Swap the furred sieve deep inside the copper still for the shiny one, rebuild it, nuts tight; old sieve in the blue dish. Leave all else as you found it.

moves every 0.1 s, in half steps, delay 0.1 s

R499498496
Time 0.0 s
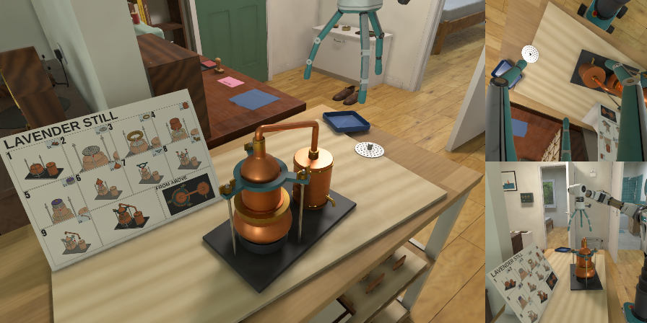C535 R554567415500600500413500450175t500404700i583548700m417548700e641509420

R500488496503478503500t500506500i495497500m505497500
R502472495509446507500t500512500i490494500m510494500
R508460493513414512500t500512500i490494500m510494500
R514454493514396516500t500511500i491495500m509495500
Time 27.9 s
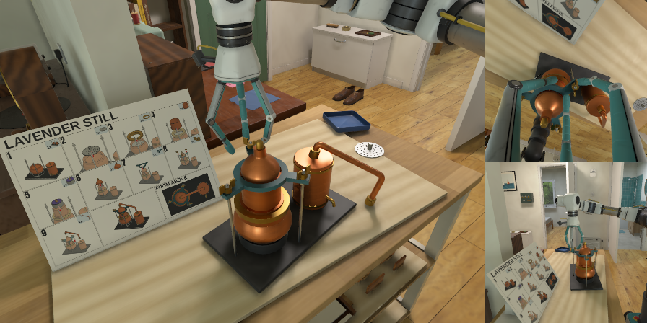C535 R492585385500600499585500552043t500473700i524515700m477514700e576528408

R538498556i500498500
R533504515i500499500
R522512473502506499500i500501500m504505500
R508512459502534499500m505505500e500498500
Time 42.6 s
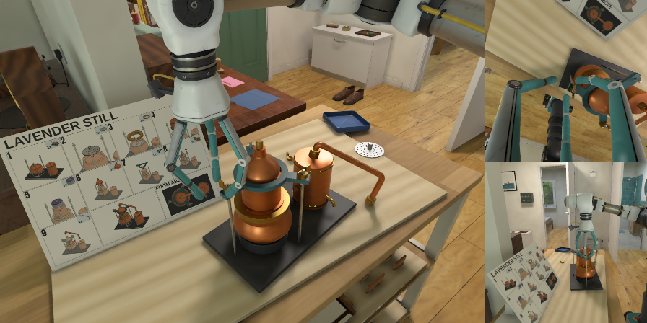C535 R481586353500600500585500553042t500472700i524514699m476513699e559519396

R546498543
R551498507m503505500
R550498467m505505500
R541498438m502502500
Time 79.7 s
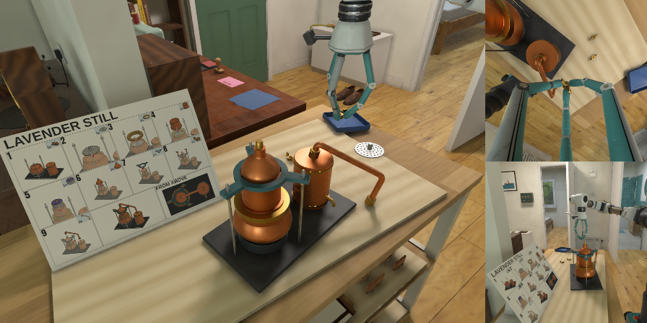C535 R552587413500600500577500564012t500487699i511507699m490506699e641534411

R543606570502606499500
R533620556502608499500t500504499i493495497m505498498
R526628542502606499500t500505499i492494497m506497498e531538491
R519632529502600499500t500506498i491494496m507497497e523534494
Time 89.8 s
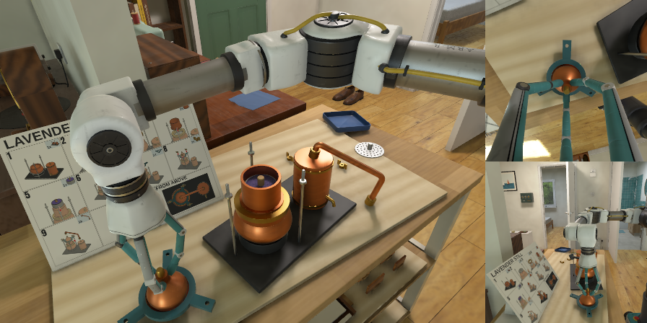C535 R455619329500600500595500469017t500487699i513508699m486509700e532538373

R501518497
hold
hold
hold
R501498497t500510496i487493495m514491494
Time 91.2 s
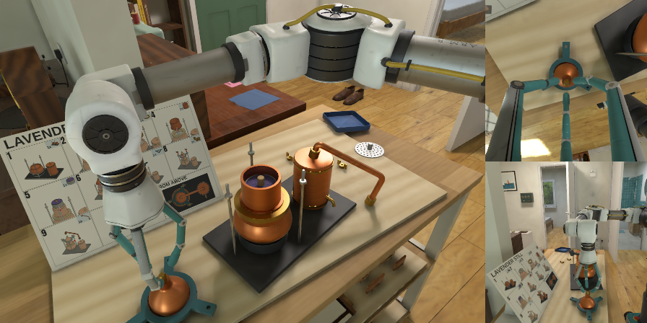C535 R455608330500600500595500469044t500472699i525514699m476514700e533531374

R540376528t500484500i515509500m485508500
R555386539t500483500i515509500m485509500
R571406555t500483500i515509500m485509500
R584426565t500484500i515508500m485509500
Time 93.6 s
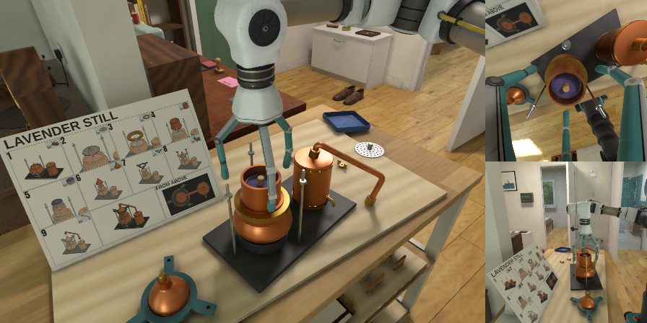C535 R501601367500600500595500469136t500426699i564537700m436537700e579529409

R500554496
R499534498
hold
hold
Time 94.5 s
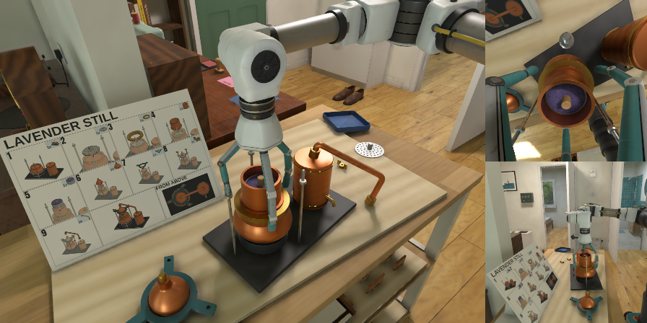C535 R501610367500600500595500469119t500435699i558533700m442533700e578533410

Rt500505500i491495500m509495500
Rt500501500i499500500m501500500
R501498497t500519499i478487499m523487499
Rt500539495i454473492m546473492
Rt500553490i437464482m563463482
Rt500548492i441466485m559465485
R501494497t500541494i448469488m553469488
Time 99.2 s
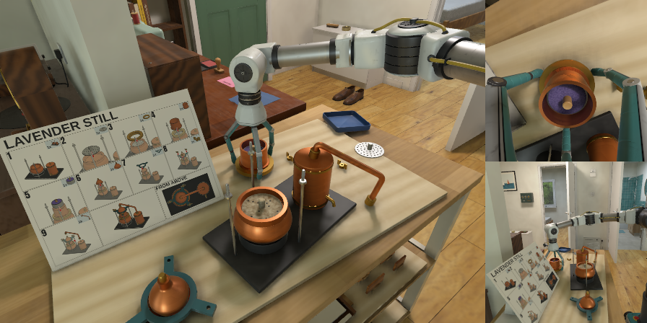C535 R498635435500600500595500469114t500439699i556533699m445533699e583550412

Rt500493500i504502500m495502500
Rt500488500i509505500m491505500
Rt500489501m492504500
Rt500495501i504501500m496501500
Ri500499500m500499500
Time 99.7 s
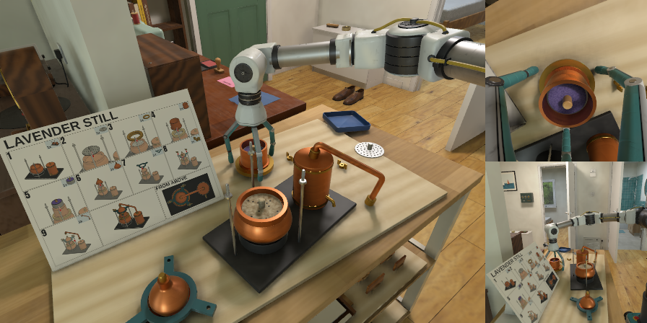C535 R498636435500600500595500469135t500426700i564537699m436537700e583550412

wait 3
R499468498t500505500i495497500m505497500e498482501
R499438498t500511500i490494500m510495500
R499404498t500512500i489494500m510494500
R501388497t500512500i489494500m511494500
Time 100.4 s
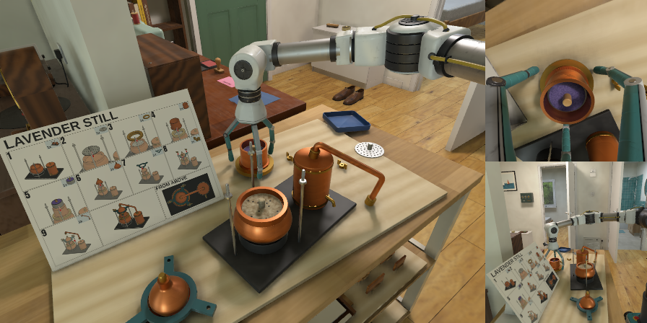C535 R498630435500600500595500469117t500435700i556533699m444533699e584546412

R500376496t500512500i489494500m510494500
R501370491t500512500i489494500m510494500
R500364477t500512500i490494500m510494500
R502364459t500512500i490494500m510494500
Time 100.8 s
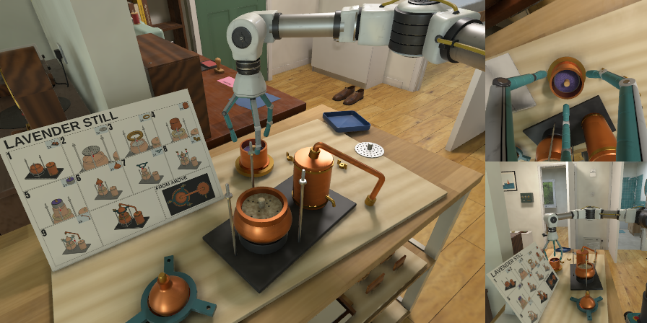C535 R498607434500600500595500469082t500453700i541524699m458524699e585536412

R503372433t500512500i490494500m510494500
R505386409t500512500i490494500m510494500
R506412385t500512500i490494500m510494500
R507434369t500511500i490494500m511494500
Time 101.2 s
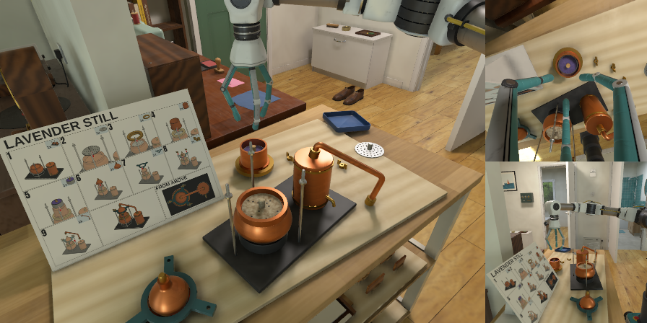C535 R498590424500600500595500469055t500468700i530517699m470517700e587527411

R508460359t500506500i496497500m505498500e500476496
R508476354t500503500i496498500m504498500e496482495
R509490350t500504499i496498499m504497499e487488494
R508496348t500510497i488493497m512493497e483494494
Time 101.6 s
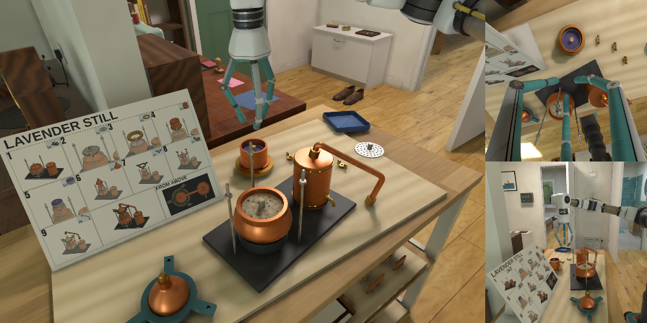C535 R500583401500600501595500469037t500476700i522513699m478513699e587523410

R507498350t500501500i498499500m502499500e473494491
R506496355t500496501i503501501m497502501e467488486
R507498376
R508498399
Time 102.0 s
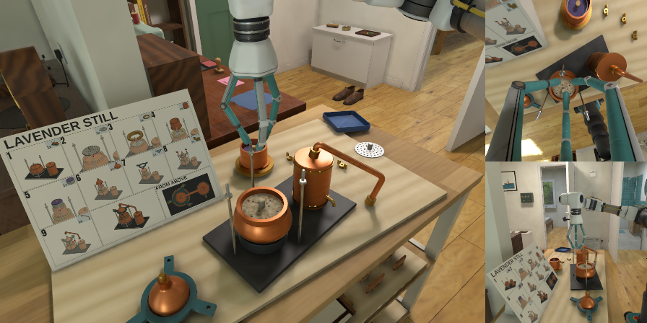C535 R501583374500600501595500469033t500477699i520511699m480511699e581521408

R505500438
hold
hold
hold
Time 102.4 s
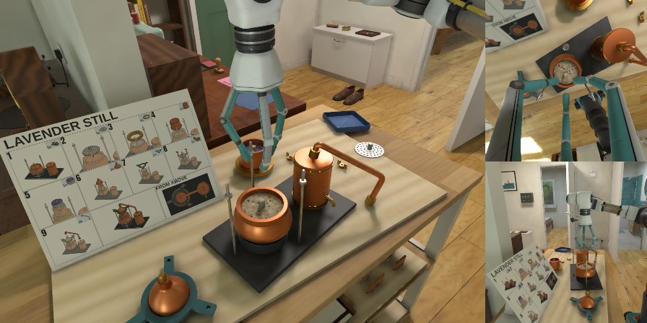C535 R501583367500600500595500469034t500477699i520511699m480512699e579520407

hold
R499524496
R500554496
R501588497
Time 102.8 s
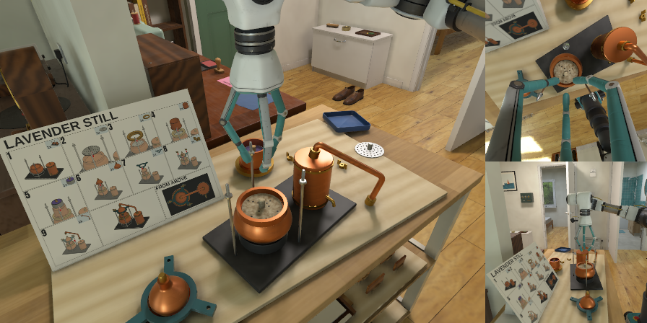C535 R501586366500600500595500469034t500477699i520511699m480512699e579522408

R500602500
R501600497
R500588496
R501572497
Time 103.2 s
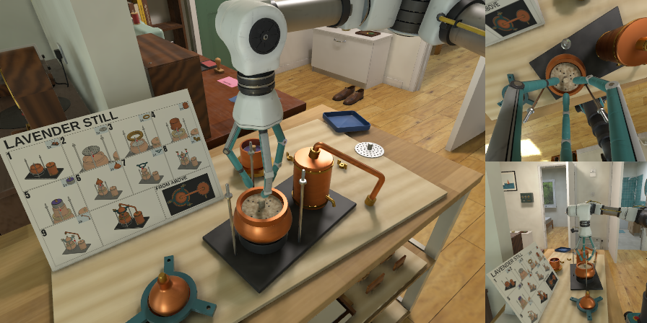C535 R501603367501600500595499469034t500477699i520511699m480512699e579531409

R499556498
R501534497
hold
R500502496
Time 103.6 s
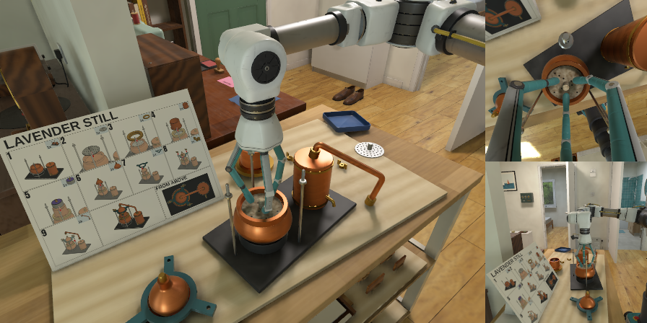C535 R501610367500600500595500469034t500477699i520511699m480512699e579534410

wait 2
Rt500502500i498500500m502499500
Rt500508500i493497500m507496500
Rt500511500i490495500m510494500
R499498498t500510500i491494500m510494500
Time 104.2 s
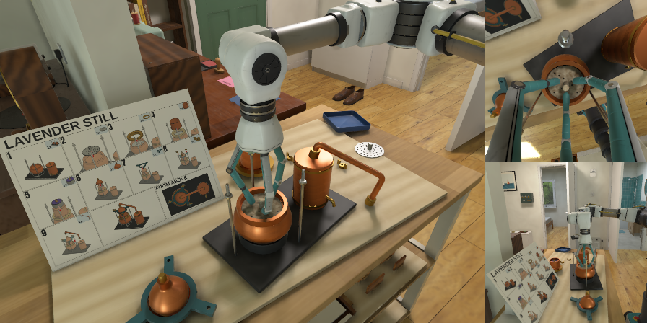C535 R501611367500600500595500469024t500483699i516509699m484509699e579535410

Rt500504498i495497498m506497498
Rt500511496i487492494m513492494
Rt500517493i479488490m521488490
hold
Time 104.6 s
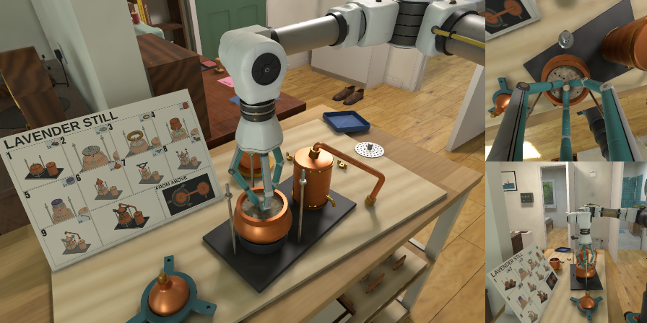C535 R501611367500600500595500469009t500490698i510506698m490506698e579535410

Rt500512496i483491493m517490493
Ri484491494m516491494
R501494497
R501472497t500511496m516491493
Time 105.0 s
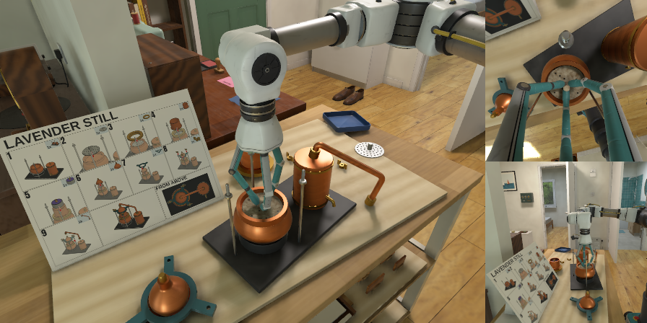C535 R501611367500600500595500469009t500490698i510506698m490506699e579535410

R501446497
R499420496
R499408496
R499402496t500512496i483490493m518490492e504448492
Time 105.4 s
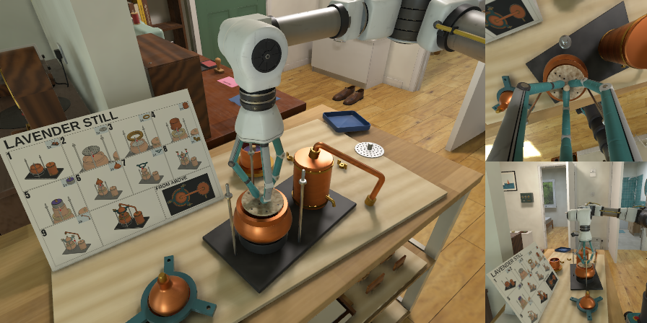C535 R501602367500600500595500469009t500490698i510506698m490506699e579530409

R499400498t500514495i480489491m520488491
R503402503t500516494i478488490m523487489
R509410514t500517494i477487489m524486489
R529432545
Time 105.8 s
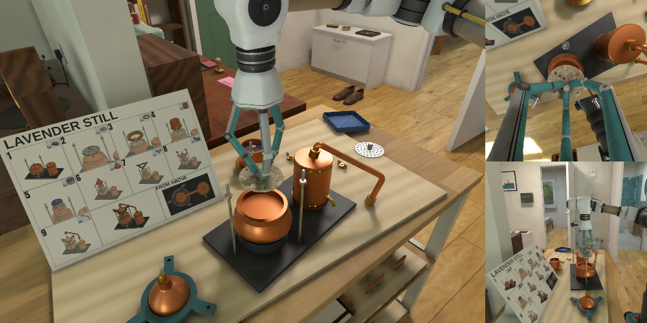C535 R502586367500600500595500469008t500490698i509506698m491505698e580521408

R551458581
R569478607
R577488617
R577492617
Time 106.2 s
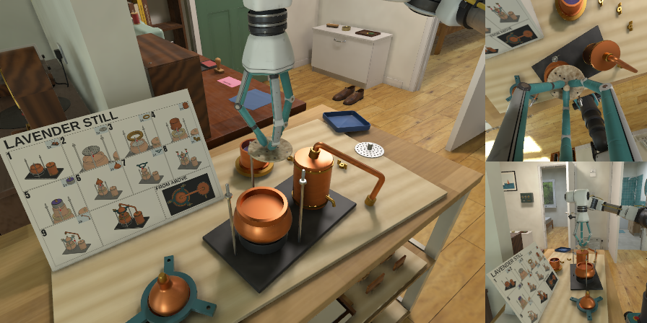C535 R510579380500600500595500469008t500491698i509506698m491505699e594521412

R575494617
R573494618e598514511
R575496617e592514507
R575496617e584514503
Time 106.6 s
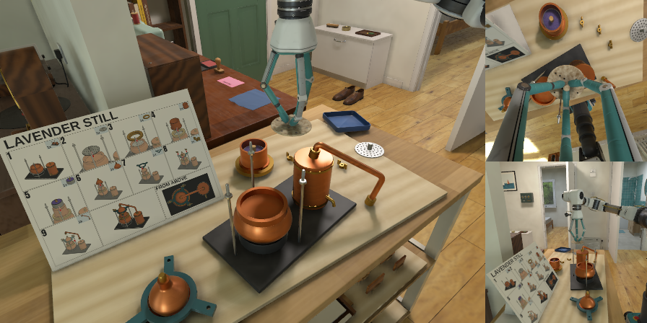C535 R524578403500600499595500469008t500491698i509506698m491505699e610524414

R575496617e577518501
R574496620e568512498
R576496619
R576496619
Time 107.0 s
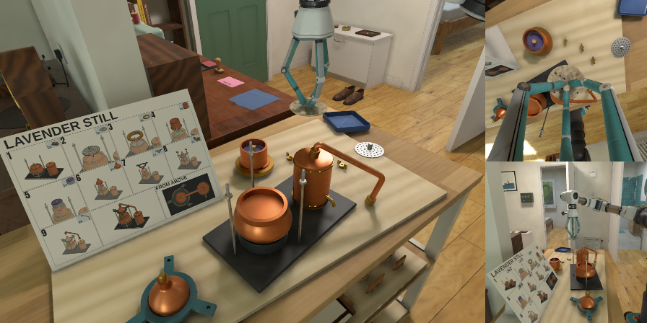C535 R535578421500600499595500469008t500491698i509506698m491505699e623526414

R575498617
R575502617
R575506617
R575510617i476487489m524487488
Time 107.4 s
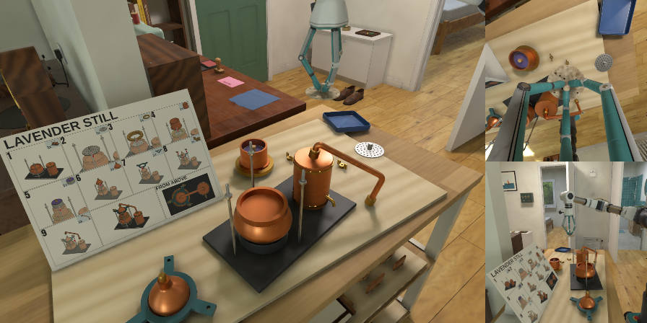C535 R548579441500600499595500469008t500491698i509506698m491505699e630528413

R575516617
R575522615e514506497
R574530613
R572540610
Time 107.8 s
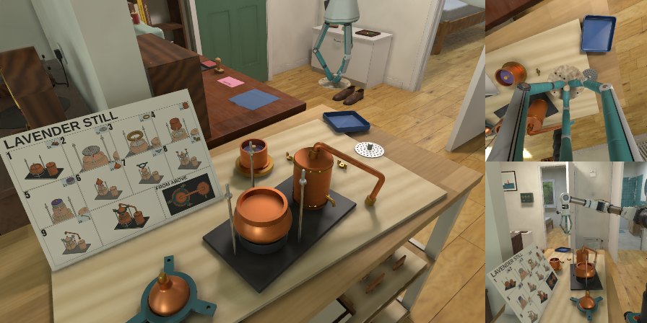C535 R560582461500600499595500469008t500491698i509506698m491506698e633530413

R570550609
R566564604
R561576597
R556590582
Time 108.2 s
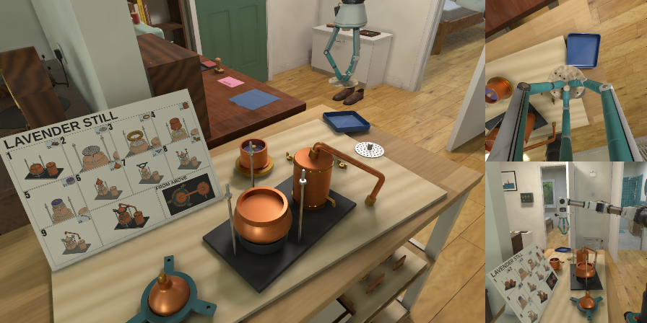C535 R572591480500600499595500469008t500491698i509506698m491506698e630533414

R547604570
R537616555
R527620539
R515608522
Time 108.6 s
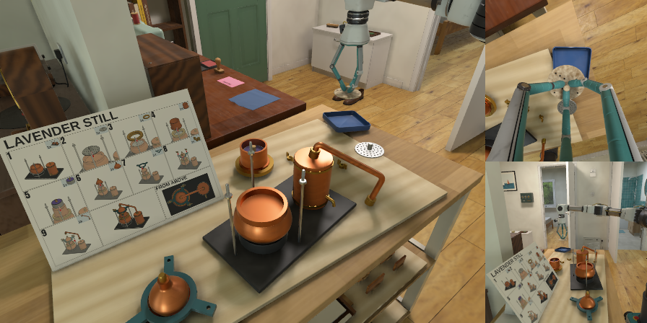C535 R580609492500600499595500469008t500491698i509506698m491506698e626541415

R508586510
R503550501
hold
R500502494
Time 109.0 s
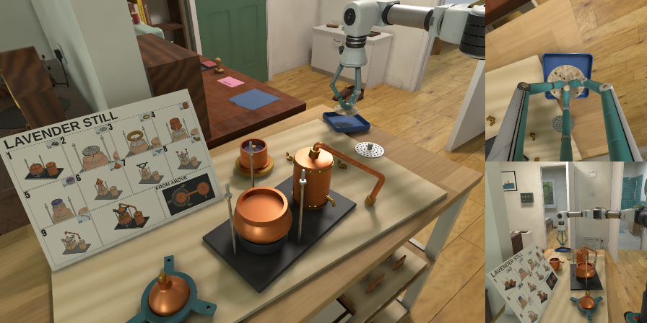C535 R581624495500600500595500469008t500491698i509506698m491506698e625546415

hold
hold
hold
hold
hold
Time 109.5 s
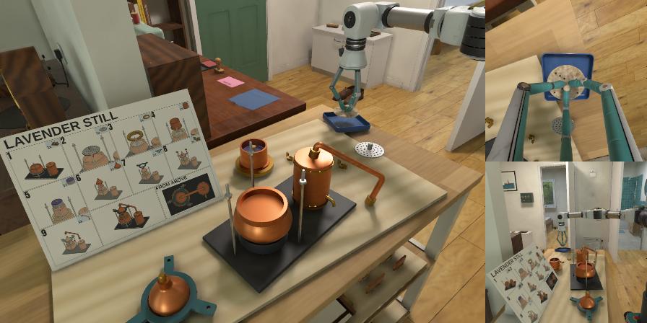C535 R581624494500600500595500469008t500491698i509506698m491506698e625546415

R500494496
hold
Rt500515494i475488488m525488488
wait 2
R507510495498500507500
R512524498496500512500
R514534497496502512500
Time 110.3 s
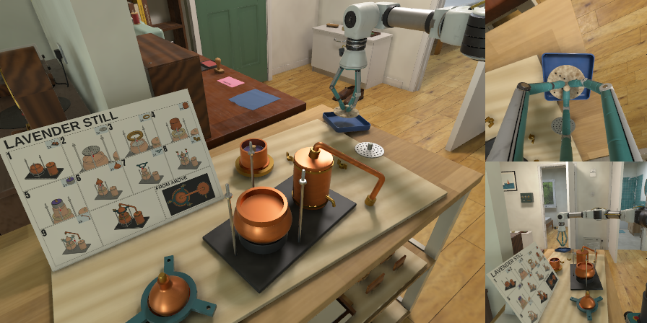C535 R582625494497600499595502469008t500491698i509506698m491506698e626547415

R508534497
R500530496
R498528494
R498526494
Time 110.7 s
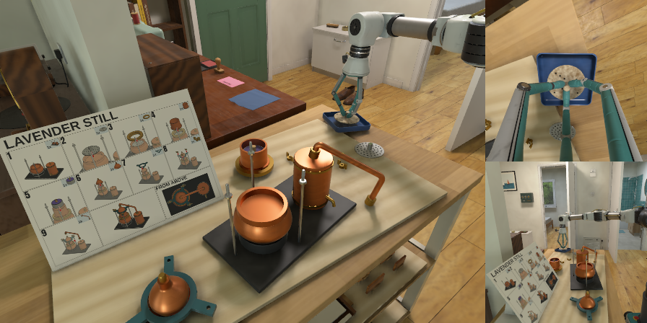C535 R582632494494600498595505468008t500491698i509506698m491506698e626550415

R498526494
R498518494
hold
hold
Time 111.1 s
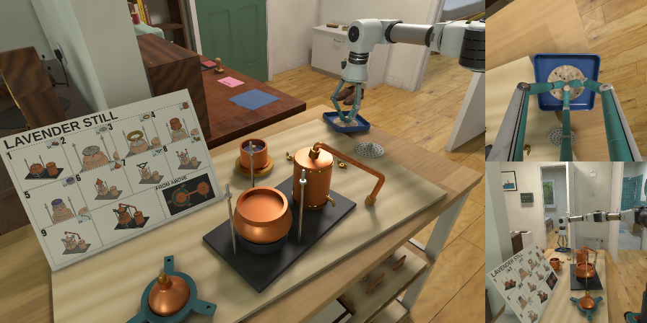C535 R582635494494600498595505468008t500491698i509506698m491506698e626552415

R500498496500498500500t500511497i481490492m519490492
Rt500504499i493497498m507497498
Rt500499500i501500500m499500500
R500492496i501501500m499501500
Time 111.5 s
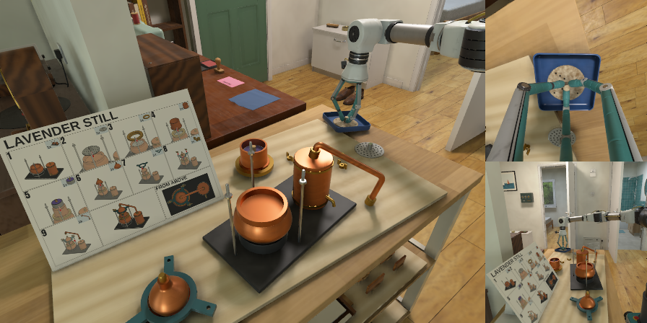C535 R582635494494600498595505469011t500489698i511507699m489507699e625552415

R500474496t500498500i501501500m499501500
R503454490t500498500i501501500m499501500
R506446459t500494500i505503500m495503500
R510452422501502497500t500491500i507504500m492504500
R514468388500500496500t500492501i507503501
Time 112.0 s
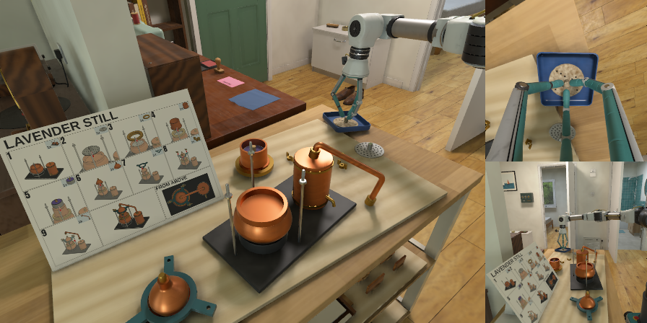C535 R583629492494600498595505469021t500484698i515509699m486509699e634548413

R516480375502500495500t500495501
R514490369500500496500m498501501
R513494367500500496500
R514496369499500496500t500499500
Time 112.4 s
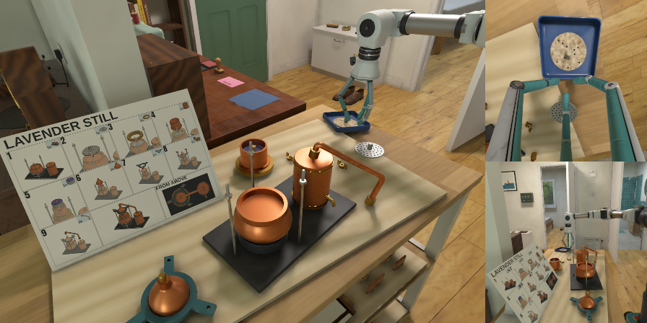C535 R585626472497600500595503469033t500478699i520511700m480512699e652546407

R513498374499500496500
R512498393499500496500
R507498416
R505498449
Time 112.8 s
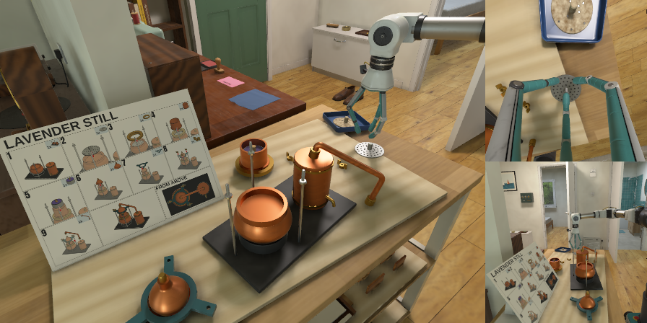C535 R588626453499600501595501469034t500477699i520511700m480512700e663546402

hold
hold
hold
hold
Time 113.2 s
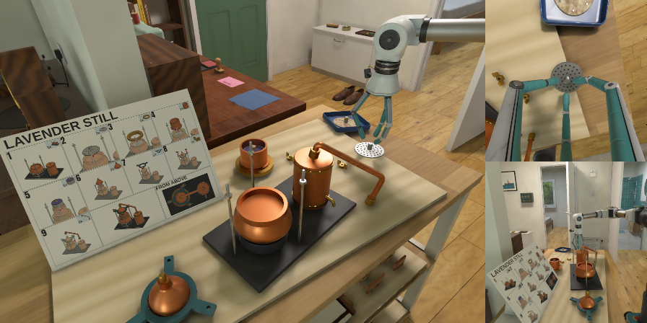C535 R588626448500600500595500469034t500477699i520511700m480512700e664546401

hold
hold
R499498498
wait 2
R501508502
R501520504
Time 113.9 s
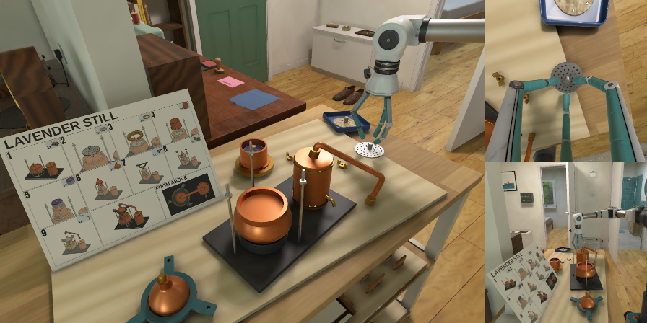C535 R588626448500600500595500469034t500477699i520511700m480512700e664546401

R503530503
R502532499
R501530497
R499528498
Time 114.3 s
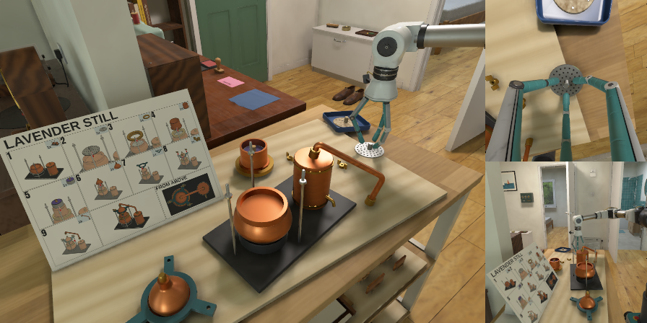C535 R588632449500600500595500469034t500477699i520511700m480512700e663547401

R499518498
hold
hold
hold
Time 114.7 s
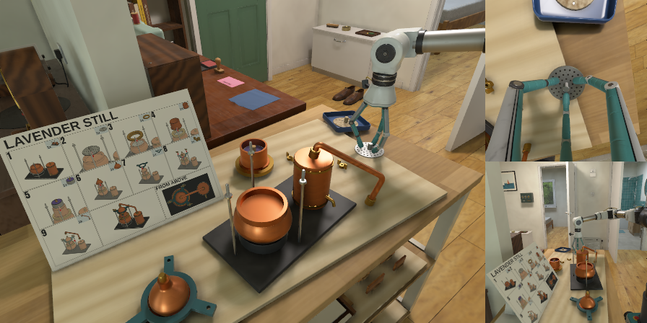C535 R588635449500600500595500469034t500477699i520511700m480512700e663548401

Rt500502501i497498500m503498500
Rt500508501i492496500m508495500
Rt500512500i489494500m511494500
Rt500504499i496498499m504498499
Rt500510496i488493495m512493495
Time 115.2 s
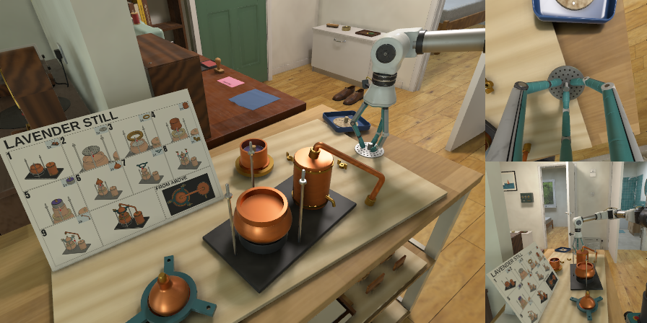C535 R588635449500600500595500469014t500487700i511506700m488507700e663548401

Rt500516494i480489491m520488491
Rt500520493i475486489m525486489
hold
Ri477486489m524486488
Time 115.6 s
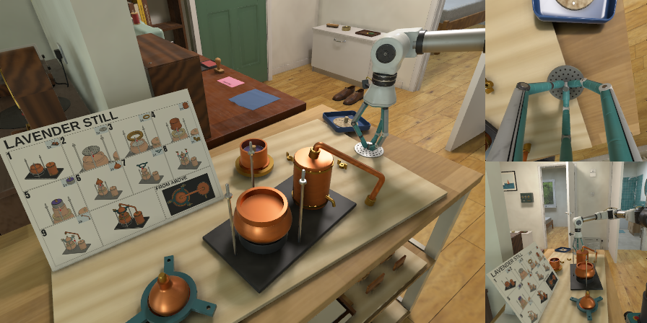C535 R588635449500600500595500469008t500490698i508505698m490506698e663548401

hold
R499494498
R499478496
R499454496
R497418492e501480502
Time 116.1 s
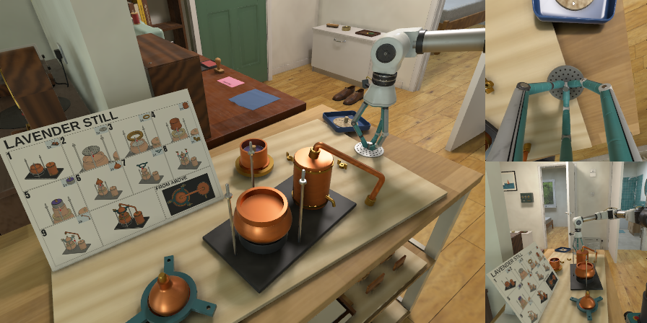C535 R588633449500600500595500469008t500490698i508505698m491506698e663547401

R494390489
R483368483
R473360474
R462362461499500498500
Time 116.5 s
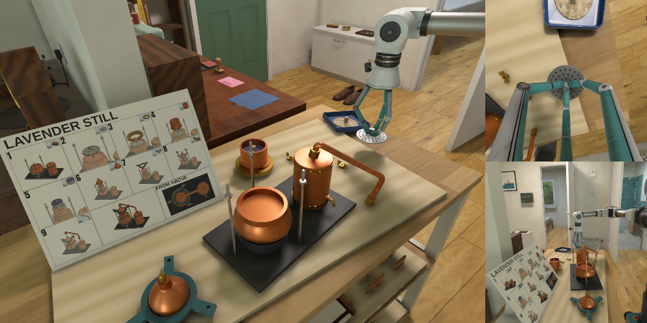C535 R587616448499600500595501469008t500490698i508505698m491506698e663543401

R449370448
R436382436
R423396424
R413412415e442470528
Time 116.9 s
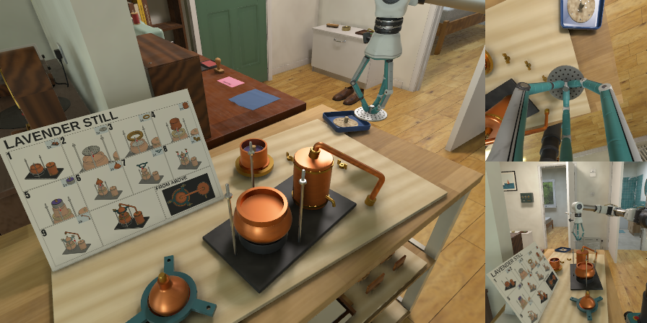C535 R578595440500600500595500469008t500490698i508505698m491506698e657539405

R407428409e434470529
R400444403e425466528
R397458400
R395470396
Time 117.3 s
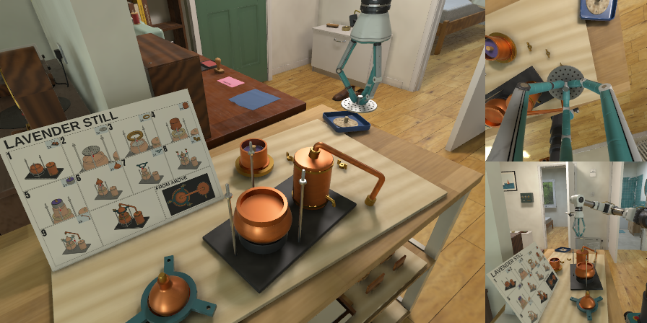C535 R563583425501600500595500469008t500490698i508505698m491506698e644533410

R395482394
R394490396
R393494395e397478517
R393494395e393476512
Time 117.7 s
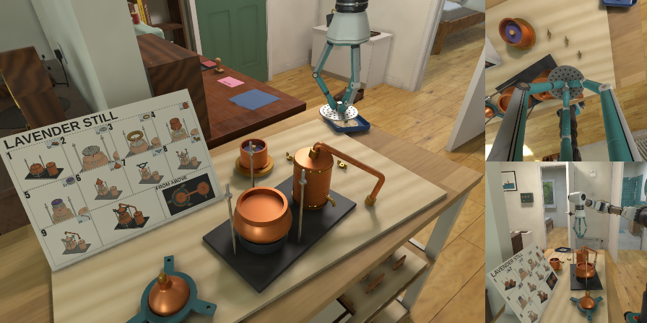C535 R545581408501600500595499469008t500490698i508505698m491506698e627530414

R393496395
R393496395
R393498395
R393498395
